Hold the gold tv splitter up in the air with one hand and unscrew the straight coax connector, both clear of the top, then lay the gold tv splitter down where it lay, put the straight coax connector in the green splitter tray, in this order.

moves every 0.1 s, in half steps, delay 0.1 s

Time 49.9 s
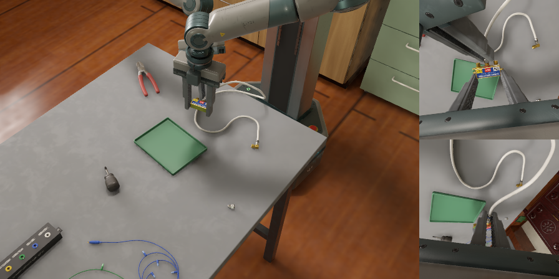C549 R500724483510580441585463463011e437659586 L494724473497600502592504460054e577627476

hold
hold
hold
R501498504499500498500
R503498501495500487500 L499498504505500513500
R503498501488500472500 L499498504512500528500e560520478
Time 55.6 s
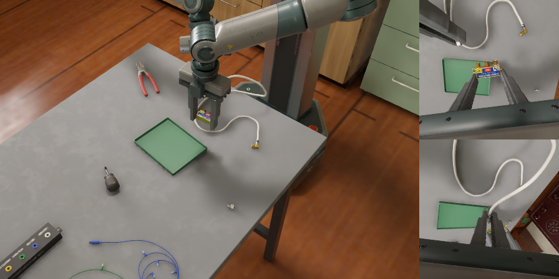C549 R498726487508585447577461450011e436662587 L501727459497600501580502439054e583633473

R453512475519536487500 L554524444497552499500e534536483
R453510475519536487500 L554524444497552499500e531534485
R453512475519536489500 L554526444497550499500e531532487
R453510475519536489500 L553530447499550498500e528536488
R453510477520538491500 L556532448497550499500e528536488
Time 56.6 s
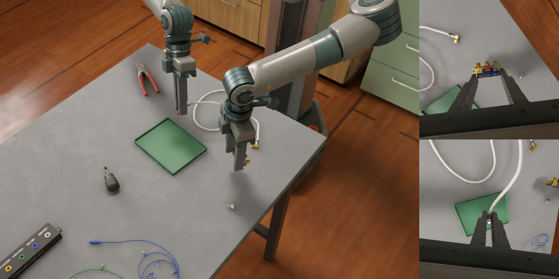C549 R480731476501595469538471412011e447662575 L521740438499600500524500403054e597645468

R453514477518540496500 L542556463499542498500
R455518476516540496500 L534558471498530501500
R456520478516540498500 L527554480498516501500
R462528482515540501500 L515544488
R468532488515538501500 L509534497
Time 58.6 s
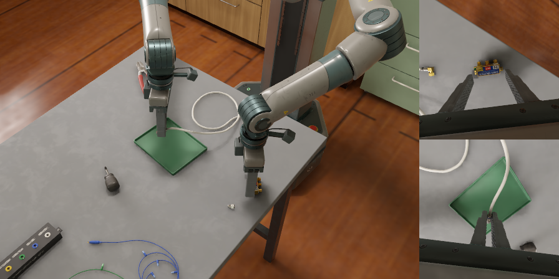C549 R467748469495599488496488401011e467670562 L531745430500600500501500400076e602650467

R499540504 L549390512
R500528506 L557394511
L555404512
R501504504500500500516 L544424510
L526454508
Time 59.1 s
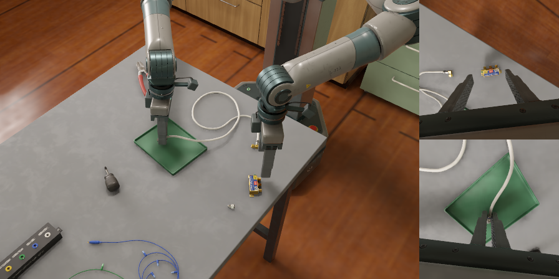C549 R467753469495599488496488401025e468674562 L540728432499600499501499400076e615641469

hold
hold
hold
hold
L501496504
R499498504
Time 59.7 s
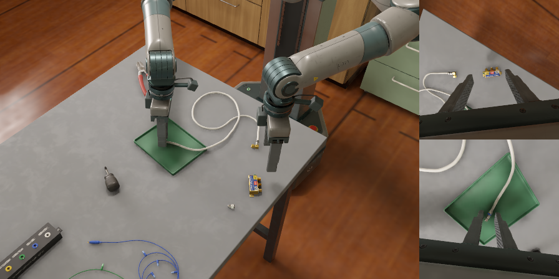C549 R467753469495599488497488401027e468674562 L541725432500600500501500400076e617640469

L501496504
L501496504
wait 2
R503478508 L501496502
R504456511
R505430519
R506412530
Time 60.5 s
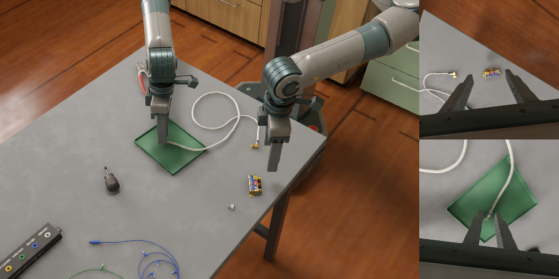C549 R467748470495599488497488401027e465671563 L542725432500600500501500400076e617640469

R509402542
R511398549
R512402551500500500500
R513414546
R510440533
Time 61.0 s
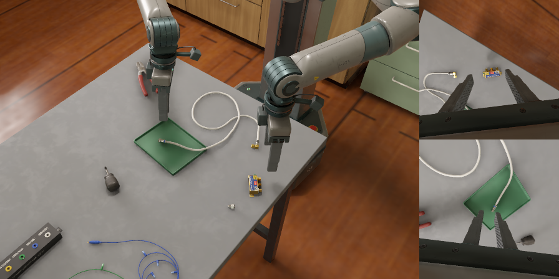C549 R470728479494599487497487401027e454659570 L542725432500600500501500400076e617640469

R505468519
hold
hold
hold
hold
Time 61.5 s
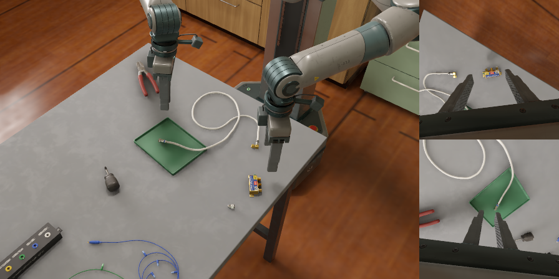C549 R470726480495599488497488401027e452657571 L542725432500600500501500400076e617640469

hold
hold
hold
hold
hold
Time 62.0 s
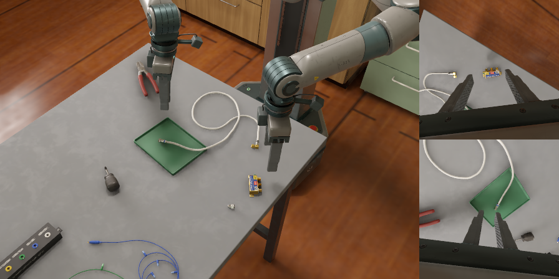C549 R470726480495599488497488401027e452657571 L542725432500600500501500400076e617640469

hold
hold
hold
hold
hold
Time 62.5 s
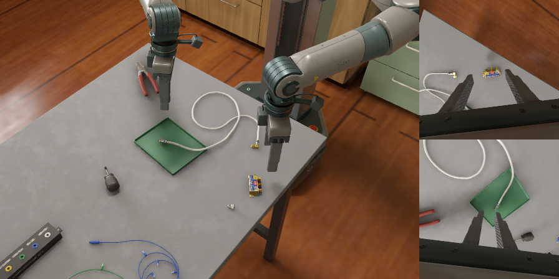C549 R470726480495599488497488401027e452657571 L542725432500600500501500400076e617640469

done
